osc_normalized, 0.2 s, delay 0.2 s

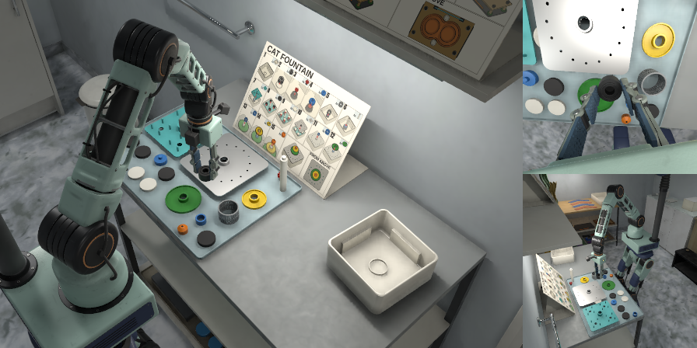R 463 211 116, 0 1 -100, 32 -95 -1, 40. Base. Camera -137 -694 1205, 46 52 -72, 74 -67 -1

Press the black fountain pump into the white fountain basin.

[0.097, -0.278, 0.026, 0.004, -0.003, -0.072, 0.56, 0.000, 0.000, 0.000]
